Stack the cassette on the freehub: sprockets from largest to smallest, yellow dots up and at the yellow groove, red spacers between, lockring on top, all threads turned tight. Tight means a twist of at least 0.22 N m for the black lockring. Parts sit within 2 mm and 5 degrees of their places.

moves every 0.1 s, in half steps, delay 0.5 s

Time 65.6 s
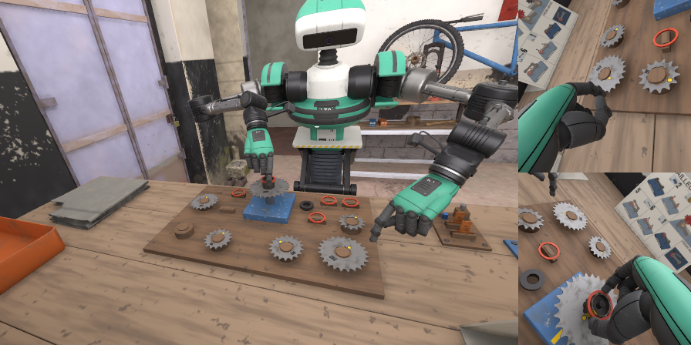C525 R498575399501600498503498400024t514519624i515571626m506545563r490543556l478542551e440538489 L566590348500600500596500529000t533422594i529390621m506460564r490462559l478463554e650540410

R500504500
R500506500
R500508500
R500510500
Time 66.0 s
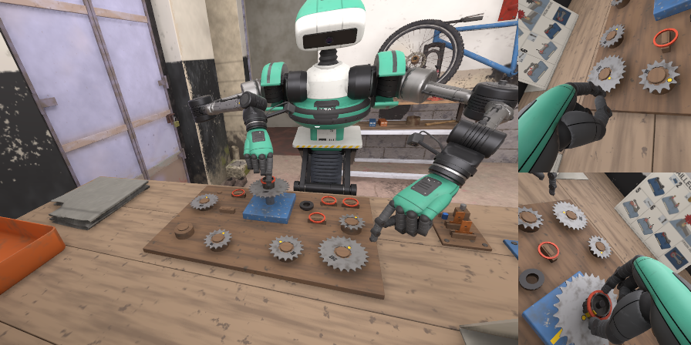C525 R498576399501600498503498400024t515519625i515571626m506545563r490543556l478542551e441538489 L566590348500600500596500529000t533422594i529390621m506460564r490462559l478463554e650540410

R500510500
R500508500
R500506500t501510498i501492498
Rt500503500i500497500
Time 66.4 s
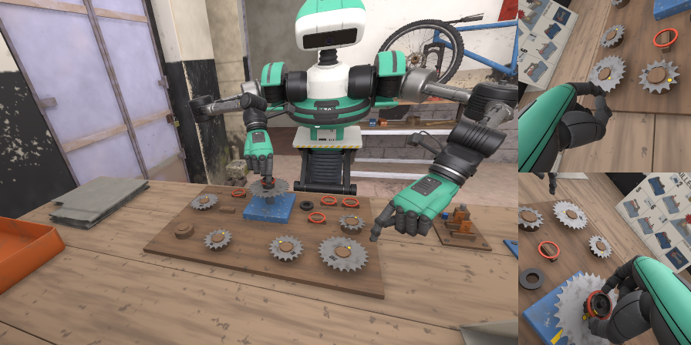C525 R498577399501600498503498400024t515519625i515571626m506545563r490543556l478542551e441538489 L566590348500600500596500529000t533422594i529390621m506460564r490462559l478463554e650540410

Rt500499500i500501500
Rt500499500i500501500
Rt500498500i500502500
Rt500498500i500502500
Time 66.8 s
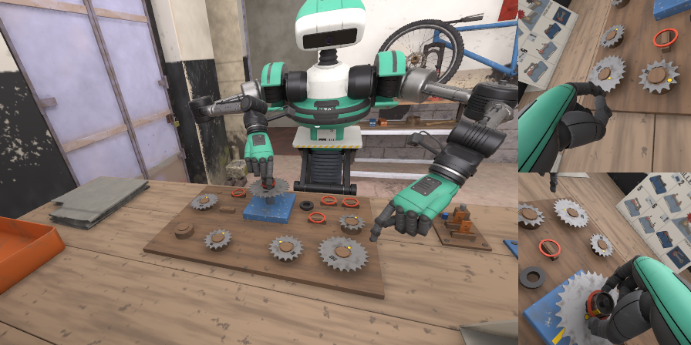C525 R498579399501600498503498400024t515519625i515571626m506545563r490543556l478542551e441539489 L566590348500600500596500529000t533422594i529390621m506460564r490462559l478463554e650540410

Rt500495500i500506500m500500502r500499501l500499501
Rt500496500m500499506r500499502l500500503
Rt500499500m500498507r500498506l500499504
Rm500499507r500499504l501498506
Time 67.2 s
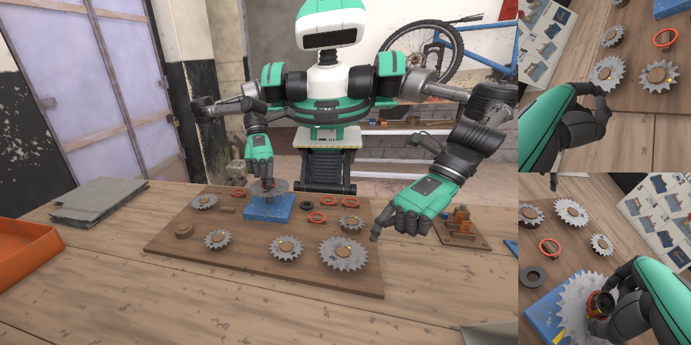C525 R498579399501600498503498400027t515517625i514573626m506545563r490543556l478542551e441539489 L566590348500600500596500529000t533422594i529390621m506460564r490462559l478463554e650540410

Rm500500505r500499507
Rl501500502
Rm500501502r500499503l500500502
Rr500500502
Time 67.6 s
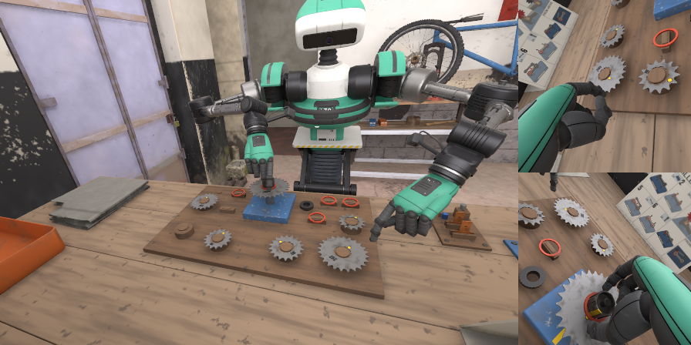C525 R498579399501600498503498400033t515513625i514579626m506544567r490542557l478542553e441539489 L566590348500600500596500529000t533422594i529390621m506460564r490462559l478463554e650540410

Rr500500501
R500498500l501499501
R500490500e499490497
R501478498
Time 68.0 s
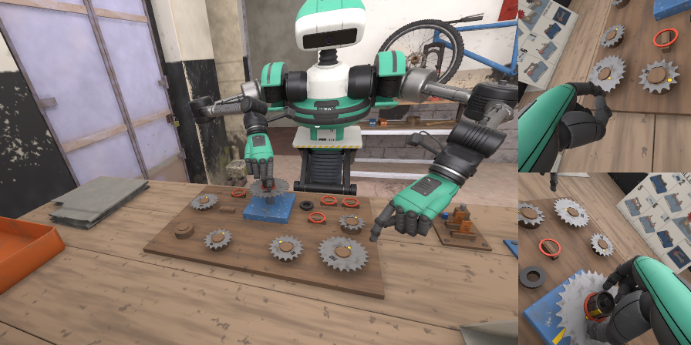C525 R498579399501600498503498400032t515514625i514579626m506543573r490540565l478540558e441539489 L566590348500600500596500529000t533422594i529390621m506460564r490462559l478463554e650540410

R505464492
R511456476502500501500
R521462449501500503500
R532478423500500504500t500503500i500497500
R539498409500500504500t500505500i500495500
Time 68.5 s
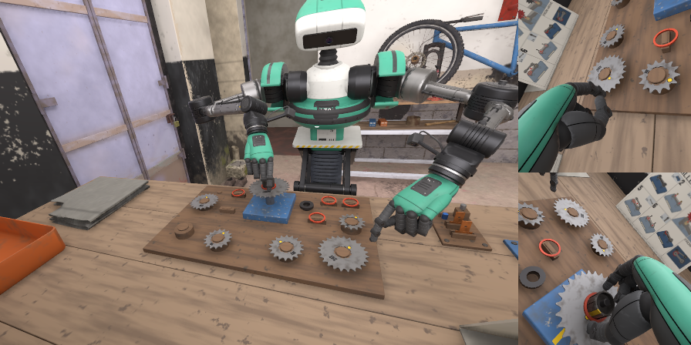C525 R498578399501600498503498400032t515514625i514579626m506544574r490540566l479539560e440538489 L566590348500600500596500529000t533422594i529390621m506460564r490462559l478463554e650540410

R541512405498500506500t500505500i500494500
R540522407498500506500t500505500i500495500e555504417
R540530407498500506500t500501500i500498500e560502424
R537536408498500506500t501505499i501494499m500500499r500500499l500500499
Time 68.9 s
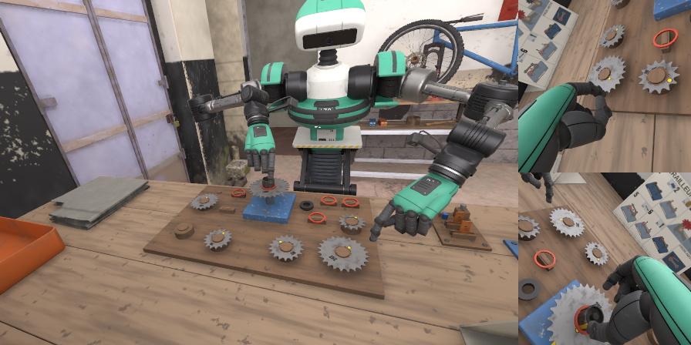C525 R501570392500600498503498400032t515514625i514579626m506544574r490540566l479539560e444537478 L566590348500600500596500529000t533422594i529390621m506460564r490462559l478463554e650540410

R538540410497500505500t500502500i500498500m500500501r501500500l500501500
R535544415497500505500t500503499i500496499m500500501r500500499
R531544422497500505500t499500500i500501500r500500501
R525542438t500499500i500501500
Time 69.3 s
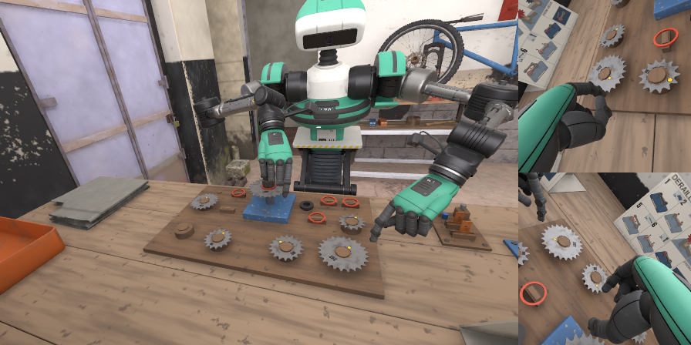C525 R509573373496600499503499400023t515520625i515573626m506544574r490540566l479539560e456538460 L566590348500600500596500529000t533422594i529390621m506460564r490462559l478463554e650540410

R520538454498500503500t500499500l500499500
R512530470
R506522483
R502512494497502501500
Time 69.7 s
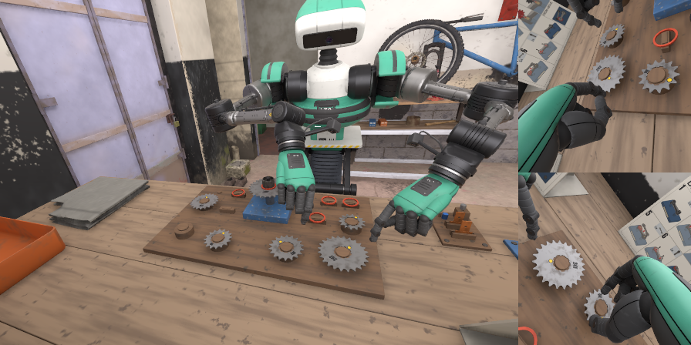C525 R516581355493600498504499400019t515523624i515569625m507544574r490540566l479540560e470540448 L566590348500600500596500529000t533422594i529390621m506460564r490462559l478463554e650540410

hold
hold
R500498500
hold
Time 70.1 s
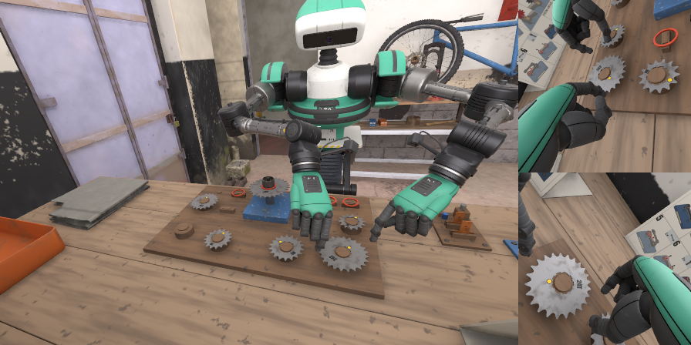C525 R520588346491600498504499400020t515522624i515571625m507544574r490540567l478539560e478542444 L566590348500600500596500529000t533422594i529390621m506460564r490462559l478463554e650540410

R501504498 L498504499
R499512497 L497512498
R499522497500498500500 L495520497
R499530497 L495528497
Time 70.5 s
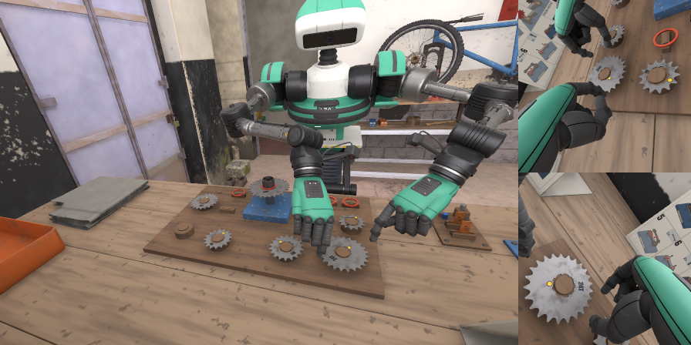C525 R520589346490600497503498400020t515522624i515571625m507544574r490540567l478539560e478542444 L566590348500600500596500529000t533422594i529390621m506460564r490462559l478463554e650540410

R499530497 L497528498
R501524498 L498522499501498498500
R503512499 L497512501
R506504502 L494504501500500500500
R506500502 L492500502
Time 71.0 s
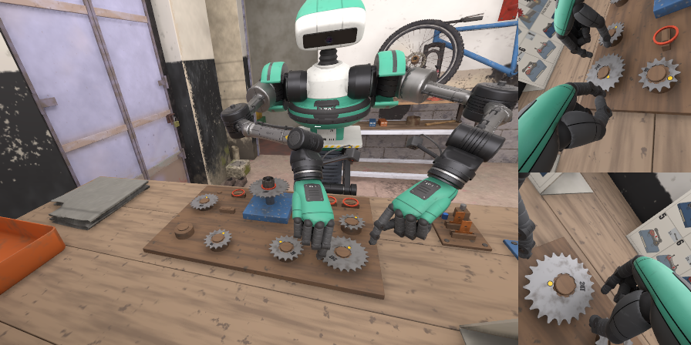C525 R520592345491600497504498400020t515522624i515571625m507544574r490540567l478539560e479544444 L566593347500600500596500529000t533422594i529390621m506460564r490462559l478463554e649541410

R506500502e499494497 L490498501
R506500502 L490498501
R506498502 L491500499
Li500498499
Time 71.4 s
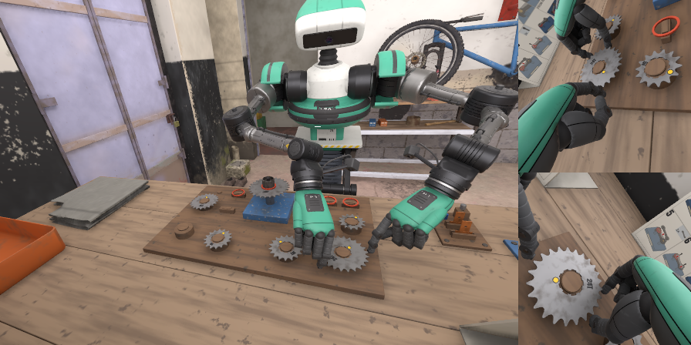C525 R520597345491600497504498400020t515522624i515571625m507544574r490540567l478539560e480546444 L565597347501600500596499530000t533422594i529390621m506460564r490462559l478463554e648543410

R504498500t501501501
hold
Li501493498
Rt502501500
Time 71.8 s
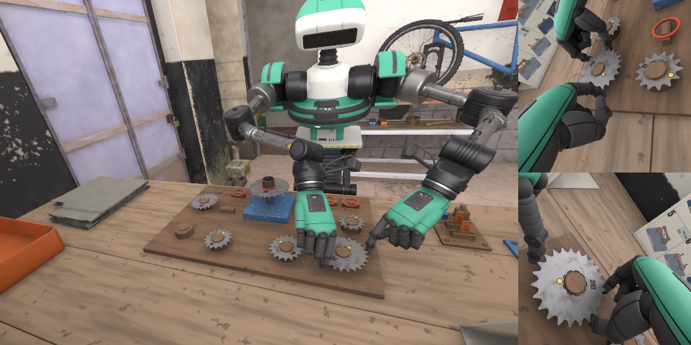C525 R521597345490599497504498400021t514522624i515572625m507544575r490540567l478539560e480545444 L563597347500600500596500529000t533422594i528394622m506460564r490462559l478463554e647543409

R504496500i501498500 L497496501i502492498
R504488500 L499488502i502492497
R502478504 L497476505500498500500i501493497
R499466509498496499500 L492464512500496500500
R491458518498492499500i501497500 L483458530500492500500i501493497
R482452531500486500500 L472454551500488500500i502492496
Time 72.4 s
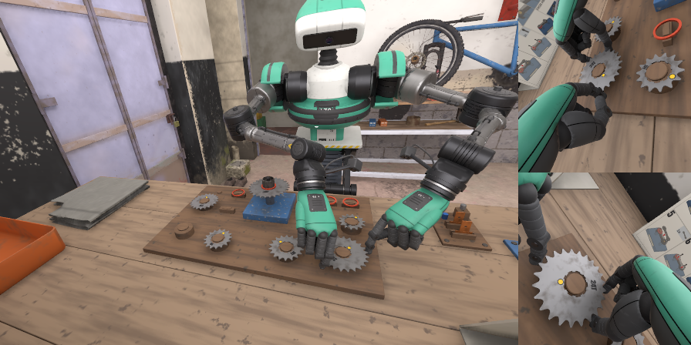C525 R521597345490599497504498400021t514522625i514572625m507544575r490540567l478539560e480545443 L563597347500600500596500529000t533422594i528393623m506460564r490462559l478463554e647543409

R472454544500480500500t503501499 L462454571500482500500i502491496e522474507
R466456554500476500500 L455456585500478500500
R461460561501474498500i501497499 L450460594500476500500
R460464562501472498500e435486554 L447464599502474501500i501491496
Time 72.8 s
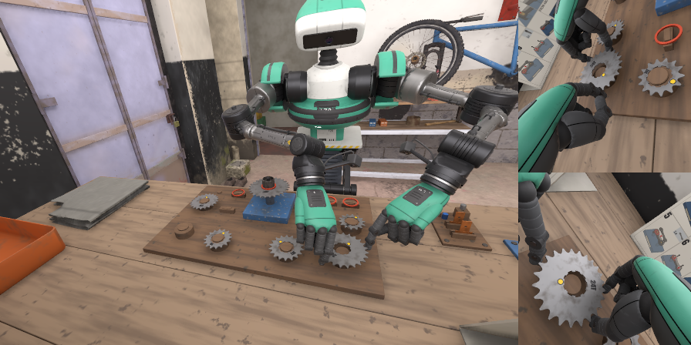C525 R520592346490599497505497400021t514522625i515572626m507544575r490540567l478539560e477543445 L563592348501600500595499531000t533422594i528393622m506460564r490462559l478463554e649541409

R460468562501472498500i501497499 L444468599502474501500i501490496
R461470565501472498500t501501500r500500499 L441468600500474500500
R460474567501472498500t501505499i501494499m500500499l501500499 L438472601500472500500
R460476567501470498500t501509499i501490499m500500497r500500497l501500497 L438474601500472500500
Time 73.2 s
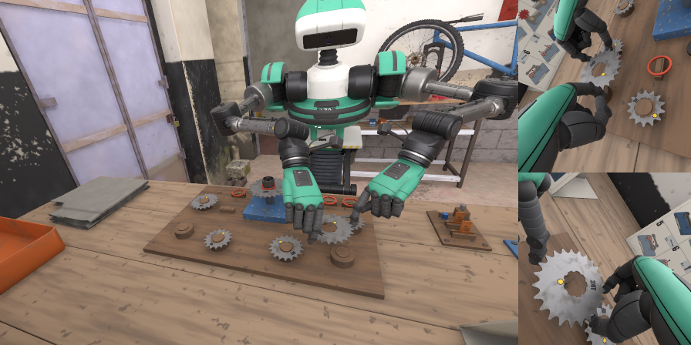C525 R514584354490599495518497402021t515522624i515572626m507544575r490540567l478539560e464541453 L556584363501600500590499543000t533422594i529392622m506460564r490462559l478463554e652537410

R463478566503470499500t501511498i501489498r500500497 L437476600500472500500e422488469
R463480566503470499500m500500497r500500497l501500497 L434480600500472500500e406486469
R463484566501472498500t501506499i501493498m500500497r500500497l501501497 L434482596500472500500i502491496
R465488563501474498500t502503500i501496499m500500497r500500497 L437486588500474500500
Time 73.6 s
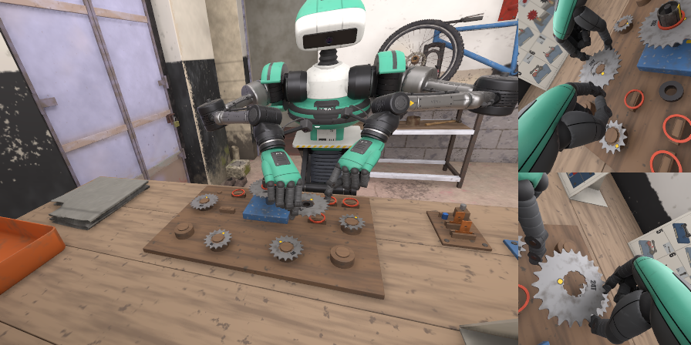C525 R505578367492599494536497407021t515522624i515571625m507544575r490540566l478539560e452539465 L545578382501600501581499559000t533422594i528390622m506460564r490462559l478463554e647535408

R470492554501476498500t502501500i501498500m500500497r500500497l500501498 L446490574500478500500
R478498545503480499500t502500500i501499500r500501499 L454496561500482500500
R486504534503486499500t502500500l500500501 L468502543500486500500
R492506523503490499500t502500500i500499500m500500501r499501501 L478506527i502491495
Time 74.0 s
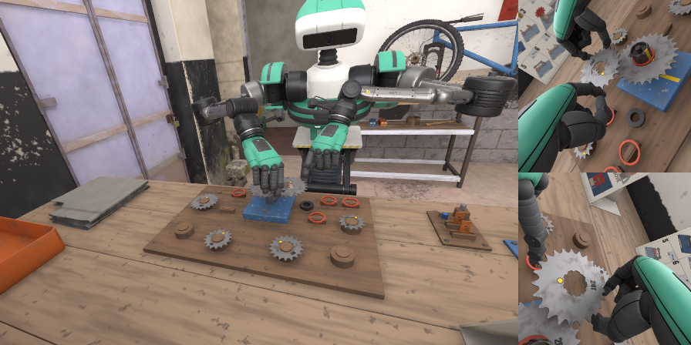C525 R496574379493600493553497415013t513527623i515567625m507544571r490540563l479539556e445538478 L532574403501600501568499573000t533422594i528391622m506460564r490462559l478463554e630533402

R499506513500494500500t502500500m500500503r499500502l500500502 L488506511500496500500
Rr500500502l500500502
Rt502500501i501499500m500500503r500500502 L498500499
Rr500500502l500499502 Li502492496
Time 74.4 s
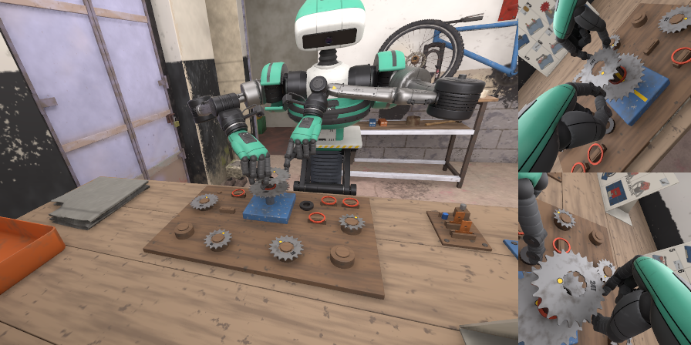C525 R490573389495600492565497424016t513525624i515569625m507544568r491540560l479540554e441537486 L522573417501600501557498582000t533422594i529390622m506460564r490462559l478463554e612533401

Rt502500500 Li502492497
R503500502498498496500m499500501 L497498498497498498500i501493497
R503502502492494490500m499500501r500500501 L493498500491494492500
R503506502492494490500l501500501 L492502502490494489500i501492497e467482503
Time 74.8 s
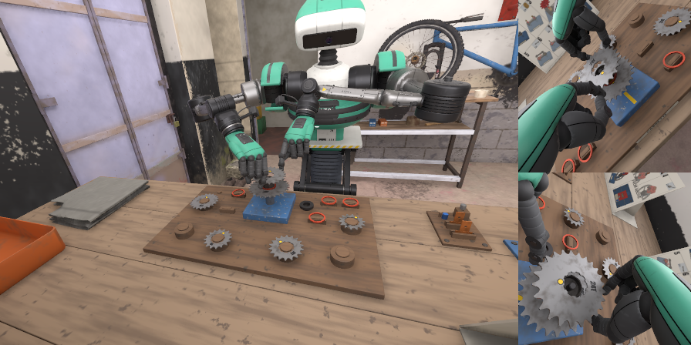C525 R489574391495600492567497426017t513524624i514570625m507544570r490541562l479540556e441538488 L520574420501600502555498584000t533422594i529390621m506460564r490462559l478463554e609534401

R502510504495496492500m500500501 L494508501494496494500i501492497
R503510502 L499510497
R505510503 L502510497i501492496
R505506503500498500500 L500504496
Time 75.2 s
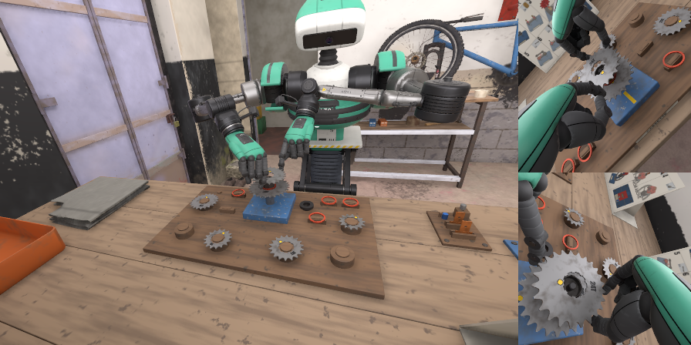C525 R489574391497600491567496426018t513524624i515570625m506543572r490540564l478539558e441538489 L520574420502600500554498584000t533422594i529390621m506460564r490462559l478463554e607533401

R501504503 L497502498
L495500497
R503500499 L497500493
R504500500500500500500 L503498492
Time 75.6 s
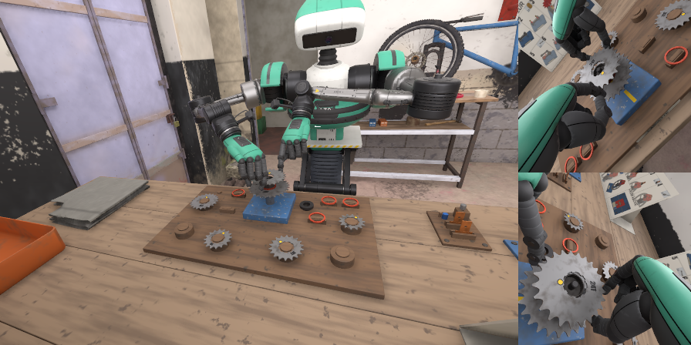C525 R489576391501599488568490428018t513523624i515570625m506543572r490540565l479539559e440539491 L519576421506600497552499585000t533422594i529390622m506460564r490462559l478463554e604532401

R506500502500502500500 L505498492500502500500
R505500503 L502500497
R505500503500496500500 L496500502500494500500
R504500505500492500500 L494500506
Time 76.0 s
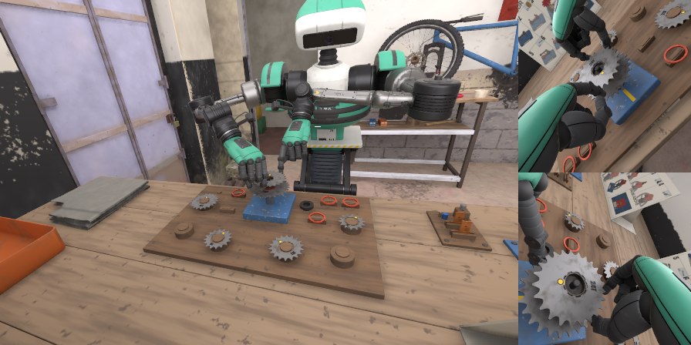C525 R489577391501599488569490428018t513524624i515571625m506543573r490540565l479539559e441539490 L519577421506600497552499585000t533422594i529390621m506460564r490462559l478463554e604532402

R502500504 L492498502499494502500
R501500503500500500500 L496498495499500502500
R502500501500506500500 L504498490500506500500
L506500490
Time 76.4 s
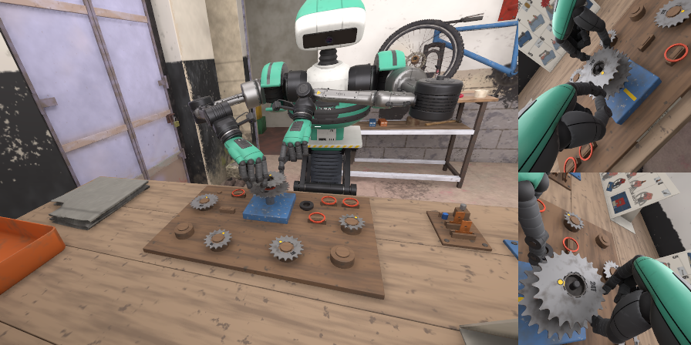C525 R489577391501599488568490427019t513523624i515571625m506543573r490540565l479539559e440539491 L520577420506600497553499585000t533422594i529390621m506460564r490462559l478463554e605533402

R503502502 L502500494500500500500
R503502502500498500500 L498502499
hold
hold
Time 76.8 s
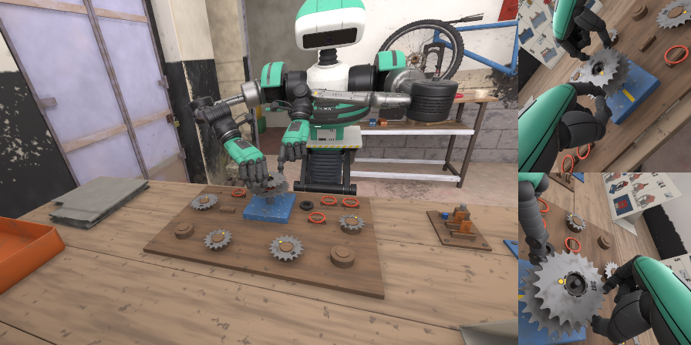C525 R489577391501599487569490429019t513523624i515571625m506543573r490540565l479539559e441539491 L519577421506600497551499586000t533422594i528390621m506460564r490462559l478463554e604533402

hold
R503500502 L499500497
R503502502 L498502496
R503504502 L499506497
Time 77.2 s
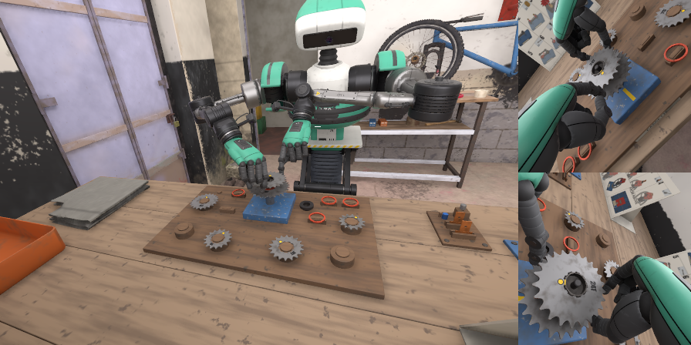C525 R489578391501599487568490428019t513523624i515571625m506543573r490540565l479539559e441540491 L520577421506600498552499585000t533422594i529390621m506460564r490462559l478463554e605533402

R502506501 L499508497i501492497
R502506501 L501508498
R500504500t502500501m500500501 L503506502i501493497
R490500489t502498501i500501500r500500501 L517500514i501493497
R480496480t501493500i500507500l500500501 L529496525
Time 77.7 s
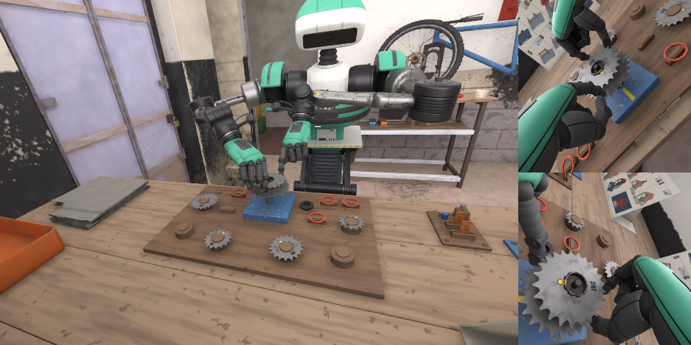C525 R489578391501599487568490428019t513523624i515571625m506543573r490540565l479539559e441540491 L520578421506600498552499585000t533422594i529390621m506460564r490462559l478463554e605533402

R475490477t500490500i500510500m500500501e504494483 L531492527i499500500
R478486479i500509500e502492485 L522488521i499507503
R487490487 L512490510i499507503
hold
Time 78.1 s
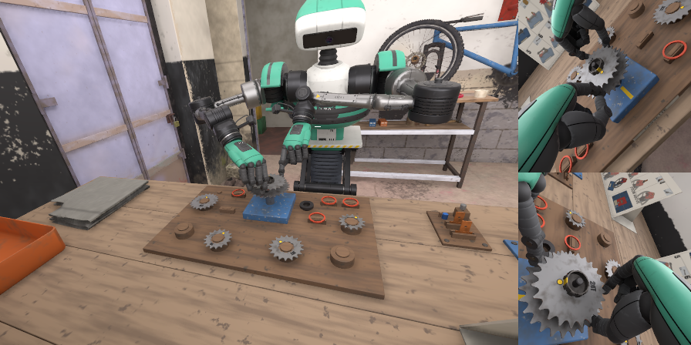C525 R489579391501599488569490428019t514523624i515571625m506543573r490540565l479539559e441540490 L520580421506600497552499585000t533422594i529386620m506460564r490462559l478463554e605534402

Li500502501
R500498500
Li500501500
hold
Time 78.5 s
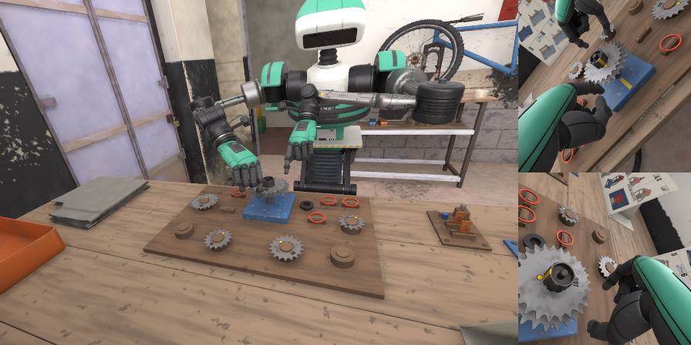C525 R484577386501599488569490428033t515514624i515580625m506543574r490540566l479539560e441539487 L525578426506600497552499585000t533422594i529387620m506460564r490462559l478463554e607534401

hold
R500498500
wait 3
R500488500 L501498498
R502476501 L502498497500502500500
R510466504501508498500 L506496494500504500500e514490497
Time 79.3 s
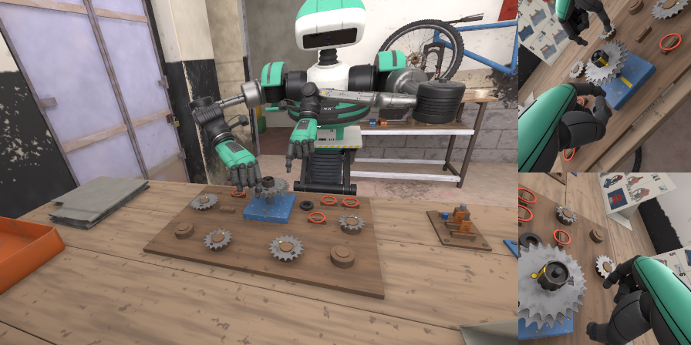C525 R484577386501599487569490428034t515513625i515581625m506543574r490540566l479539560e441539487 L526578426506600497552499585000t533422594i529390621m506460564r490462559l478463554e607534401

R520462506501518498500 L510496492500506500500
R529468507501528498500 L513494487500508500500
R535480508503534499500 L514492483500510500500
R540492509503536499500 L517492477502510501500
R541496507501538498500 L519492477502512501500
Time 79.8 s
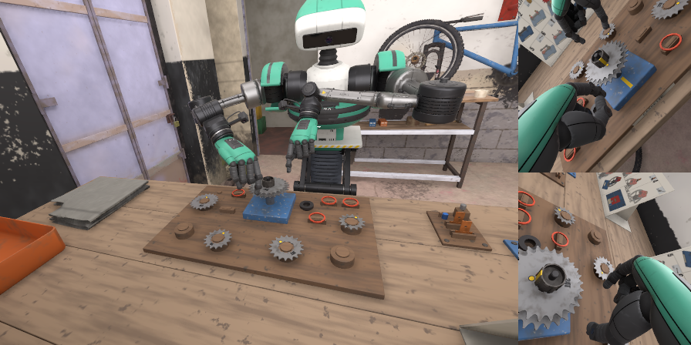C525 R485573386501599488567490427034t515513625i515581625m506543574r490540566l479539560e441538487 L526577425506600497553499585000t533422594i529390621m506460564r490462559l478463554e608533401

R542502508501538498500 L522492473502516501500
R541504510502540497500 L524490470500518500500
R541506510502540497500e508498477 L528488468502518501500
R541508507501538498500e509498470 L528488468502518501500
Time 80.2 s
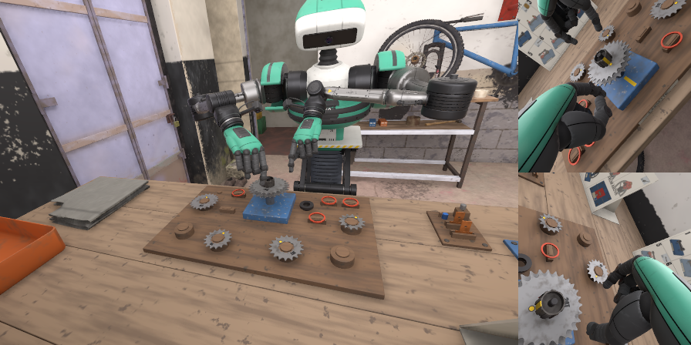C525 R491569388499599489550491414034t515513625i515581625m506543574r490540566l479539560e441536487 L529576422506600497559499581000t533422594i529390621m506460564r490462559l478463554e615532401

R541508507501538498500 L528488468502518501500
R541512507501538498500 L526488467502518501500
R540512509501540498500 L526488467502520501500
R540514509502540497500 L527490465502520501500
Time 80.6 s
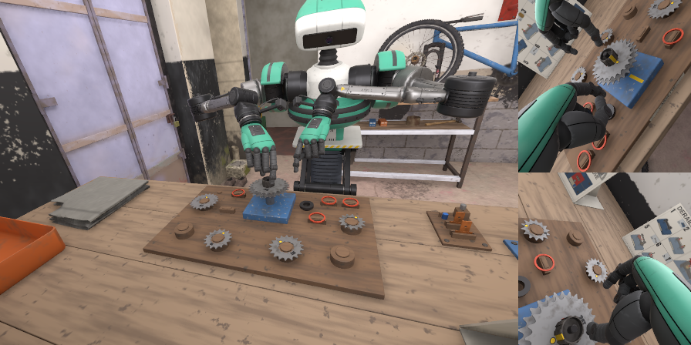C525 R499569390498600490524491403034t515513625i515581625m506543574r490540566l479539560e442536484 L533574416505600498568498574000t533422594i529390621m506460564r490462559l478463554e627532401

R540514509502538497500 L529490466502518501500
R541514507501538498500 L528490468502518501500
R541514510501538498500 L526488467502518501500e542490520
R541516510501538498500 L526488467502518501500
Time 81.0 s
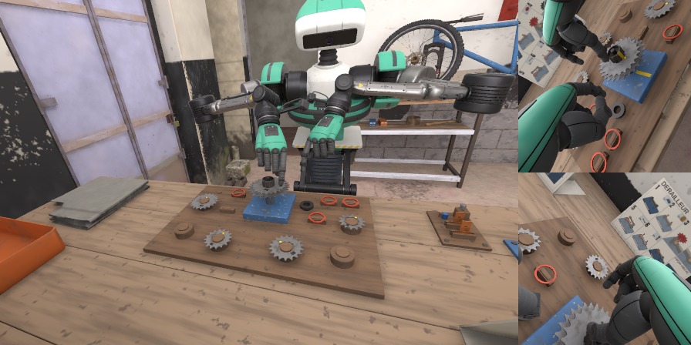C525 R507572391497600491498491400034t515513625i515581625m506543574r490540566l479539560e445537476 L539572409504600498577498564000t533422594i529390621m506460564r490462559l478463554e638532404

R540518509503538499500 L526488467502518501500
R541518507503540499500 L528492468502520501500
R541518507501538498500e554510449 L526490467502520501500
R540520509501538498500e552500452 L526490467502518501500
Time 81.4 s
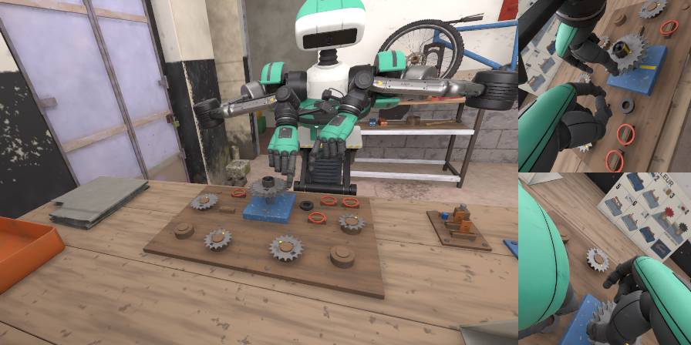C525 R517575393497600493467493406034t515513625i515581625m506543574r490540566l479539560e452540465 L545569402503600499586498552000t533422594i529390621m506460564r490462559l478463554e648531408

R540518509502538497500e552492455 L525492468500518500500
R540518509502538497500e554488456 L523492472500516500500
R540520509501538498500e555476459 L522492473502514501500
R540522509503538499500e554462461 L519494477502512501500
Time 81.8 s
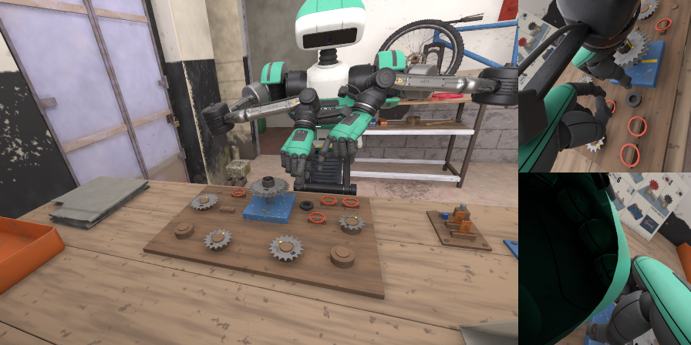C525 R524578394497600495446494416034t515513625i515581625m506543574r490540566l479539560e462543455 L550568396502600499591498541000t533422594i529390621m506460564r490462559l478463554e655530412

R538520508502538497500e554456463 L516496479500512500500
R536522506502536497500e553462470 L512498484500510500500
R530520505501530498500e546474477 L510500488500508500500
R526514504501524498500e539482484 L509498489500506500500
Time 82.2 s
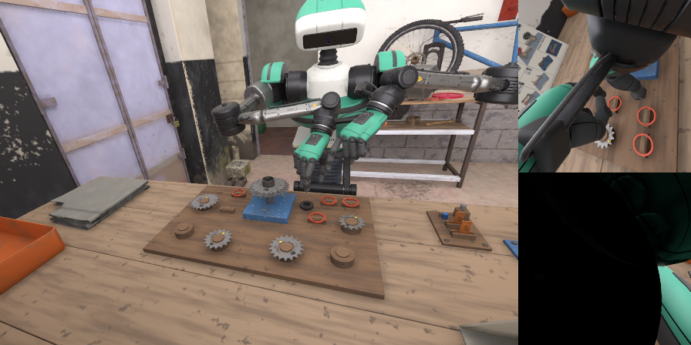C525 R532583396497600497425496434034t515513625i515581625m506543574r490540566l479539560e473541446 L555566390502600500595498530000t533422594i529390621m506460564r490462559l478463554e658531414

R517514506501516498500e526490488 L507502493501504498500
R511510505501510498500e516492494 L503500495
R504506500500506500500 L501502498500502500500
R501500498500502500500
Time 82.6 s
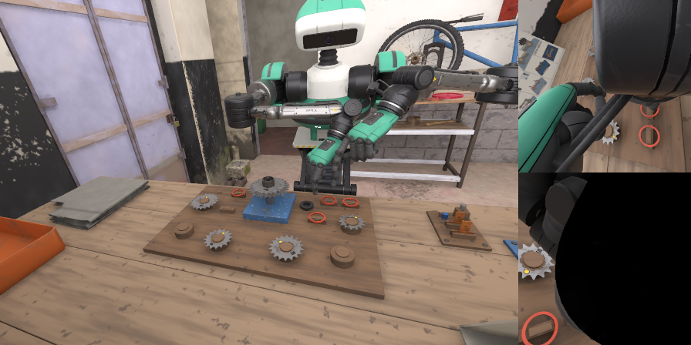C525 R539587397498600498411497454034t515513625i515581625m506543574r490540566l479539560e484533440 L557566386502600500597498523000t533422594i529390621m506460564r490462559l478463554e659531415

hold
hold
R497504501e500494500
R497512501e500492500
